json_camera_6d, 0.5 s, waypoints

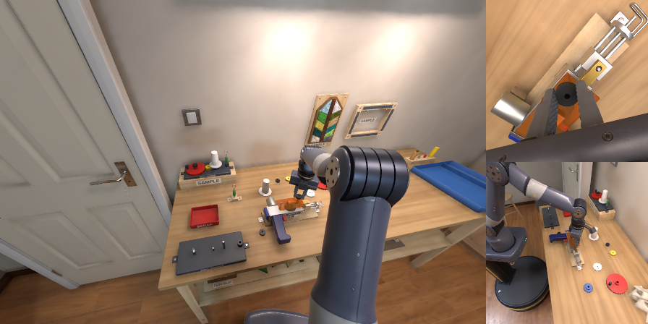R 258 153 744, 0 80 59, 93 23 -30, 24. Base. Camera 1501, 0 -80 -59
{"arm": {"position": [0.258, 0.153, 0.744], "rotation": [0.379, -0.550, 0.744, 0.925, 0.227, -0.303], "gripper": 0.024}, "base": [0.000, 0.000, 0.000]}

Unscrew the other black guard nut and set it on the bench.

{"arm": {"position": [0.258, 0.145, 0.733], "rotation": [0.488, -0.518, 0.702, 0.873, 0.292, -0.392], "gripper": 0.000}, "base": [0.000, 0.000, 0.000]}
